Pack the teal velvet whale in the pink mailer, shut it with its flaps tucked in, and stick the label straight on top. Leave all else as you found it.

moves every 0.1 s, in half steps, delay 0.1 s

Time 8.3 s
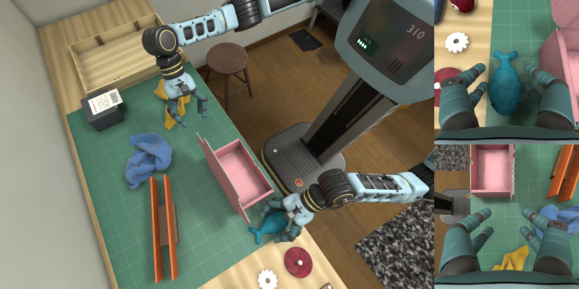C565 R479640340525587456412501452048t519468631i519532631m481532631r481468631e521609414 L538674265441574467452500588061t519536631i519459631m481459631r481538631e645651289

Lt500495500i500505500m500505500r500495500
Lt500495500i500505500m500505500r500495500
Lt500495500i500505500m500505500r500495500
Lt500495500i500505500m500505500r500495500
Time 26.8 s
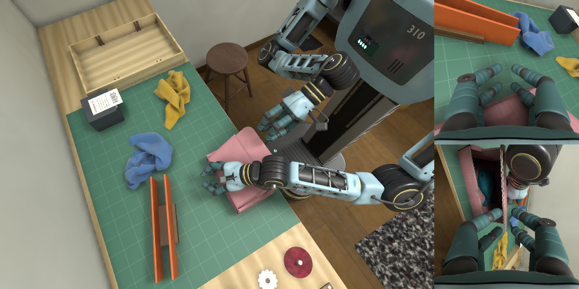C565 R533634322432562462446422470013t518485631i519515631m481516631r481485631e549643403 L490665298421560509487468594014t518515631i519485631m481485631r481515631e610638284

hold
R502498501500500500500
hold
R500506500t500504501i500495500m500494500r500506500
R498516499
R496522500t500505500i500495500m500494500
R492522498t500506500i500495500m500494500r500506500
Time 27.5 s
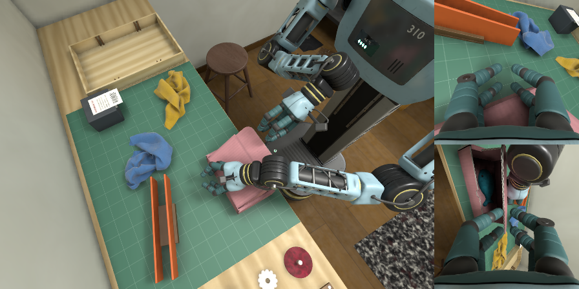C565 R533635322432562462446422470008t518488631i519512631m481512631r481488631e549643403 L490665298421560509487468594014t518515631i519485631m481485631r481515631e610638284

R490518497t500506500i500495500m500494500r500506500
R491516495t500505500i500495500
R495518497t500502499i500498499m500497499r500503499
R500520500499500502500t500507497i500491496m500490495r500510495
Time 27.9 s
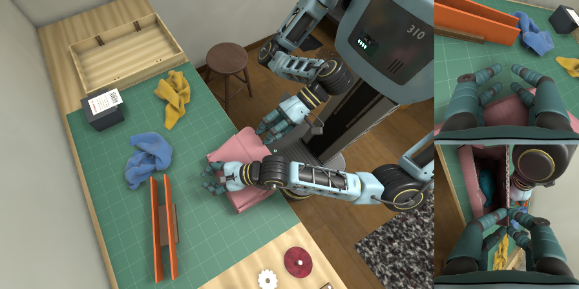C565 R532638321432562462446422470000t518494632i519508631m481507632r481493632e549644404 L490665298421560509487468594014t518515631i519485631m481485631r481515631e610638284

R505530503498500503500t500505498i500494497m500493497r500507497
R509540505t500505498i500492497m500492497r500508497
R509550505498500503500t500505498m500492497r500509496
R505556503497500505500
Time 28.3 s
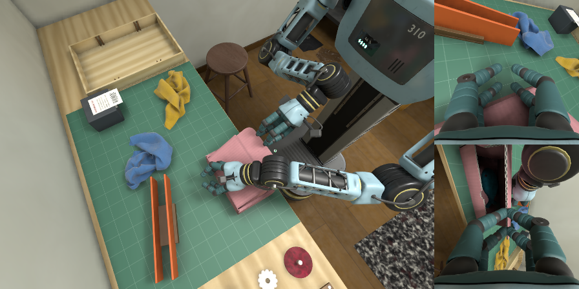C565 R532642322431561461447421470000t518496631i519506630m481505630r481495631e550645407 L490664298421560509487468594014t518515631i519485631m481484631r481515631e610637284

R497558501496500507500e503508534
R490560497495500509500e500504532 Lm500501500
R480558491496500507500
R468554484496500507500 Lr500502501
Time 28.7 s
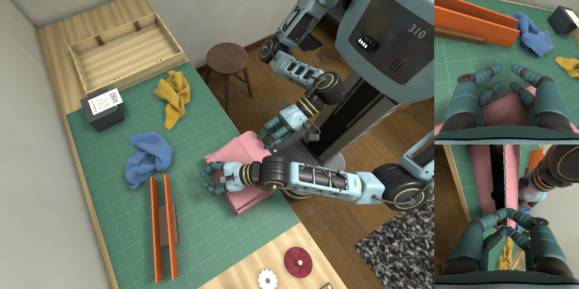C565 R534650323429558460450418472000t518495631i519505630m481504630r481495631e552647412 L490664298420560510488469594014t518515631i519485631m481484631r481514631e609637284

R461544480496500507500 L507506504500498500500m500502500
R459534479 L507504504498498503500
R464528482497500505500 L507502504494498510500m500502500
R468526484t500507497i500493497m500491496r500511495 L506500506493498517500
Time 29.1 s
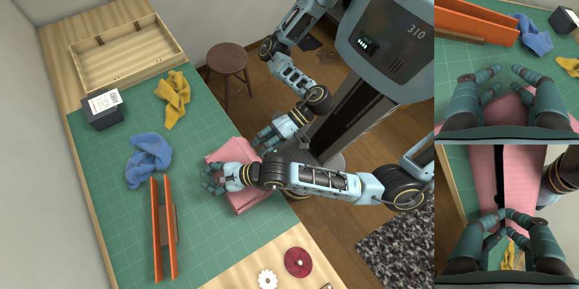C565 R529658320427554459453416473000t518494631i519504630m481504631r481495631e551647414 L490664298420560509488469594014t518515631i519485631m481484631r481515631e610637284

R473522487t500508496i500491496m500489495r500512494 L506500506489498523500r500501500
R477514489t500510495i500489495m500487494r500514493 L508500507486498529500
R483506493i500488494m500486493r500515492 L508498507484500532500
Rt500511494i500487493m500485492r500517491 L509500508483500534500
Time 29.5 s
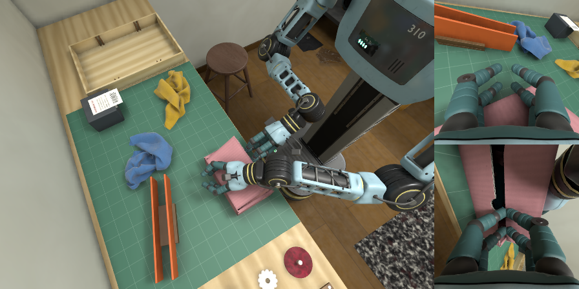C565 R524661317426553459454415474000t518494632i519505630m481505631r481494632e551647414 L490663298414551506490473596014t518515631i519485631m481485631r481516631e613640284

R505498503t500512494i500486493m500484492r500518491 L509500508484500532500m500501500
R524498514t500513494i500485492m500483491r500519490 L508500507486498529500
R529498517t500507497i500494497m500492496r500510495 L506502506489498523500
R522498513t500504498i500498499m500497498r500506497
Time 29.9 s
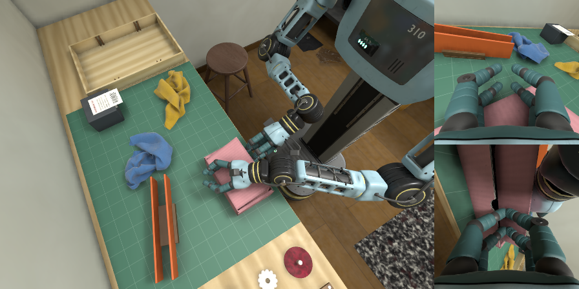C565 R524662317426553459454415474000t518494631i519504630m481504631r481494632e551647414 L491662298408538502494481598014t518515631i519485631m481485631r481515631e618644287

Rt500503498i500498499r500505497 Lr500500499
Ri500498499
hold
Rm500496498
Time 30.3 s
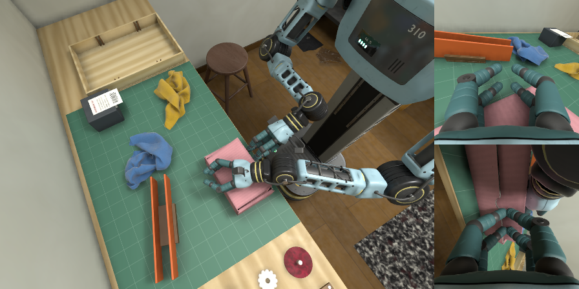C565 R527662319426553459454415474000t518494631i519506630m481506631r481493631e552648415 L491662299406533501495483598014t518515631i519485631m481485631r481515631e619645289

R504496505t500503499r500505498
R512482516t500496500i500504500m500504500r500497499 Lr500500501
R516466532t500483501i500517501m500517501r500484501e490496517 L502500501
R491456559t500481500i500524501m500525500r500476500 L501486498498496492500m500500499e491494492
R454452582t500480500i500521500m500522500 L506468494495492481500m500499500e483484485
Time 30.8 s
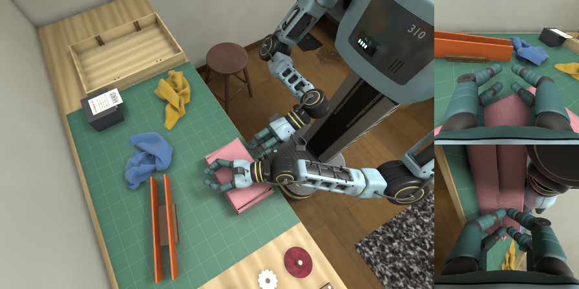C565 R528659321426553459454415474005t518489631i519510631m481510631r481490631e552648416 L491662299406533501495483598014t518515631i519485631m481486631r481515631e619646289

R423450601 L538452499491490467500m500499500e492482474
R406450610 L574444508489490459500e506484469
R400452613t500498500i500502500m500502500 L602444520489492455500e514486469
R398454612 L613444529489494455500e506486474
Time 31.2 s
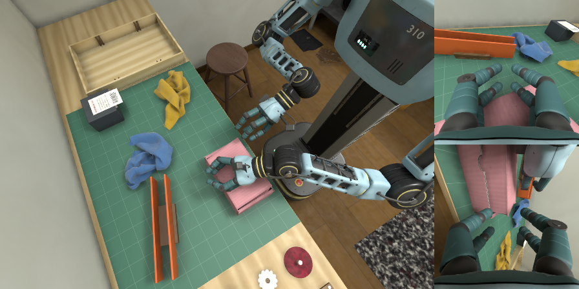C565 R518652335426553458453415474045t518469631i519530631m481531631r481470631e546643430 L496656298412547495488488599014t518515631i519485631m481485631r481515631e619643285

R394456610m500499500 L609446540490494457500e492486486
R391460608t500501500i500499500r500501500 L597454547491494460500e479488497
R389464607 L569488540492496470500
R387470606 L542526527495498481500
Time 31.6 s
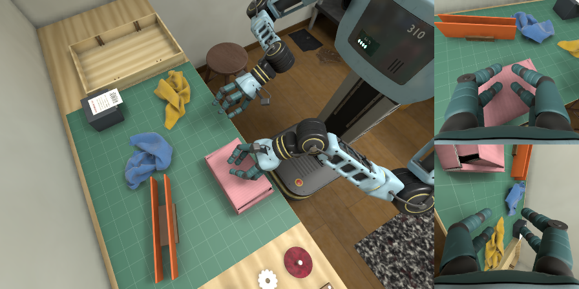C565 R501645353426553458453415474046t518469631i519531631m481531631r481469631e541631451 L513648304426566489483497598014t518515631i519485631m481485631r481515631e619642282

R386472605 L522552513
R385474602 L513560505
R385476602 L508558502
R383476601 L506554501501500498500
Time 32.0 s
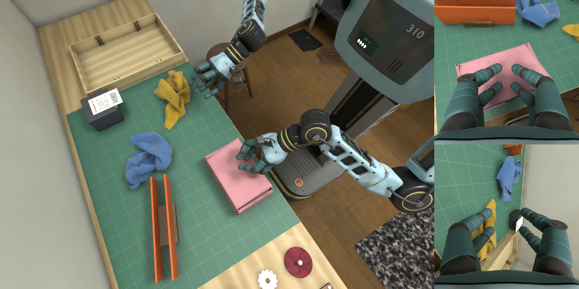C565 R482641370426553458453415474044t518470631i519530631m481531631r481470631e542615466 L519653307431571487482500598014t518515631i519485631m481485631r481515631e620643283

R382478603 L504538500
R382478603 L504518498
R385478602 L506484494500502500500
R389478600 L508454486500506500500e494484478
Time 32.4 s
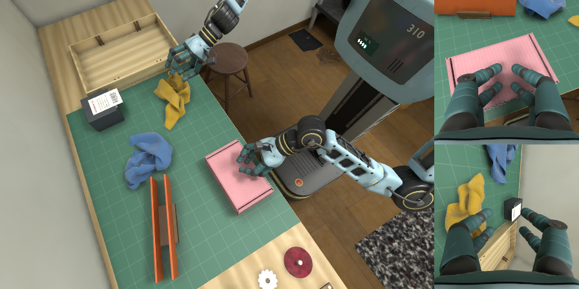C565 R462638386426553458453415474044t518470631i519530631m481531631r481470631e544602474 L519660307432572487482500598014t518515631i519485631m481485631r481515631e623645284

R404480585 L519438463500518500500
R424482567 L533436436500532500500
R454488540 L544442417500542500500
L549444408500546500500
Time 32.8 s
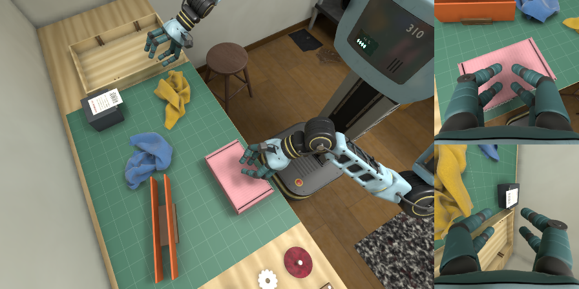C565 R445635401426553458453415474044t518470631i519530631m481531631r481470631e543599474 L521653303431572493490500599014t518515631i519485631m481485631r481515631e625641279

R496498507 L546450413500542500500
L539456425501538503500
L526468451501526503500
hold
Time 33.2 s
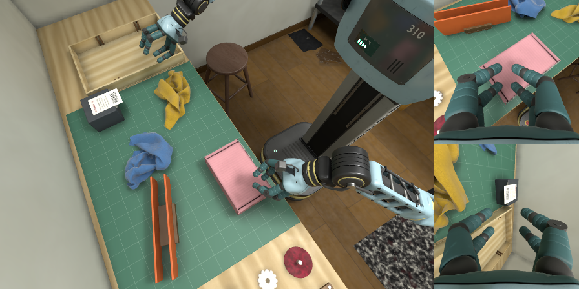C565 R442634403426553458454415474044t518470631i519530631m481531631r481470631e543600474 L529645289432572509514500599014t518515631i519485631m481485631r481515631e635634267

R503498499 L506492490
hold
hold
hold
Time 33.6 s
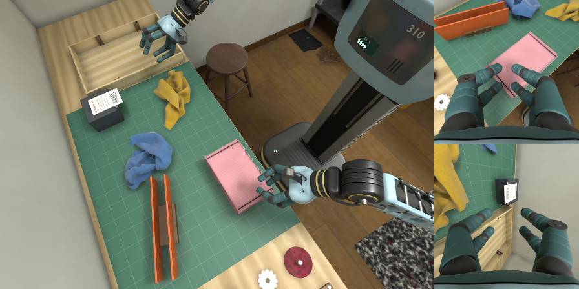C565 R442634403426553459454415474044t518470631i519530631m481531631r481470631e543600474 L530642286432572514520500598014t518515631i519485631m481485631r481515631e638632265

hold
hold
R503498499 L504500498
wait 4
B504500500
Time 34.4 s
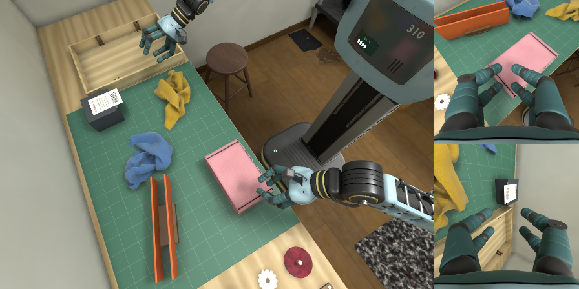C565 R442634403426553459454415474044t518470631i519530631m481531631r481470631e543600474 L530643286432572514520500598014t518515631i519485631m481485631r481515631e638632265

B514500500
B526500500
B531500500
R494504494 B526500500
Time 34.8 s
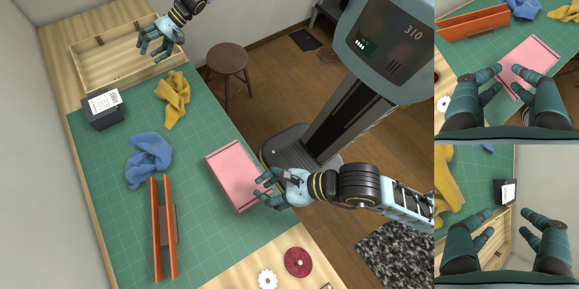C565 R438633401426553459454415474044t518470631i519530631m481531631r481470631e538600471 L527642284431571514520501598014t518515631i519485631m481485631r481515631e633632262

B514500500
hold
hold
L510496503
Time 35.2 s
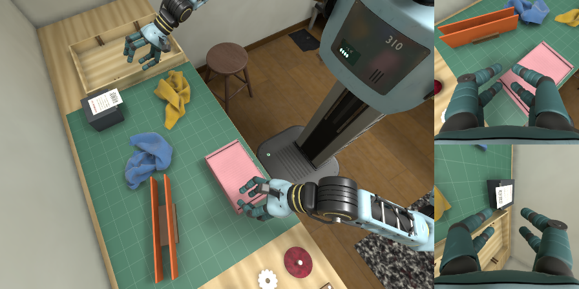C565 R430635396426553459453415474044t518470631i519530631m481531631r481470631e532599468 L518643279432572514520500598014t518515631i519485631m481485631r481515631e627632259

hold
hold
hold
hold
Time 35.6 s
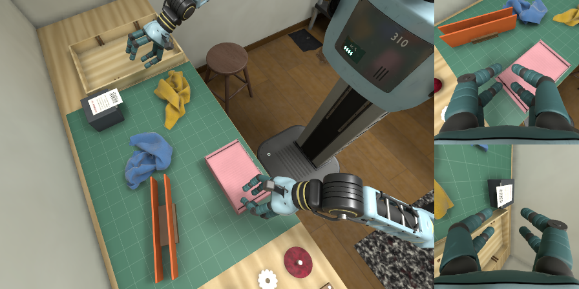C565 R431634397426553459454415474044t518470631i519530631m481531631r481470631e532600467 L519643280432572514520500598014t518515631i519485631m481485631r481515631e627632259

hold
hold
hold
hold
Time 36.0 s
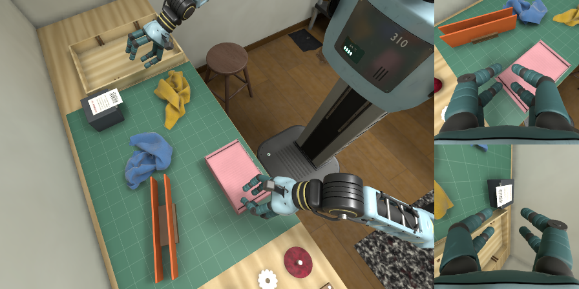C565 R431634397426553459454415474044t518470631i519530631m481531631r481470631e532600468 L520643280432572514520500598014t518515631i519485631m481485631r481515631e627632259

R487518490
R472536481
R450562471
R438580464
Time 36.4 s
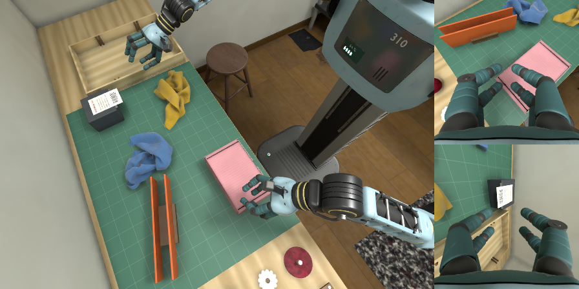C565 R429636396426553459454415474044t518470631i519530631m481531631r481470631e531603466 L520643280432572514520500598014t518515631i519485631m481485631r481515631e627632259

R437580461
R448570465
R467544476
hold
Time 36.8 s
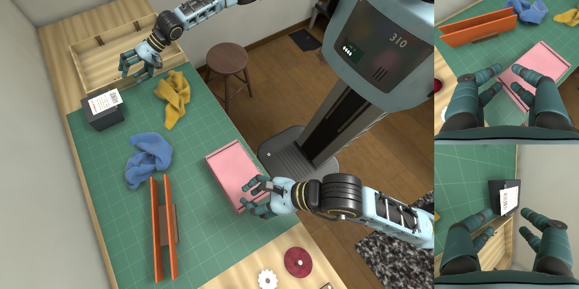C565 R419649390426553458453415474044t518470631i519530631m481531631r481470631e525615454 L519643280432572514520500598014t518515631i519485631m481485631r481515631e627632259

hold
R501500498
hold
R503498499500498500500
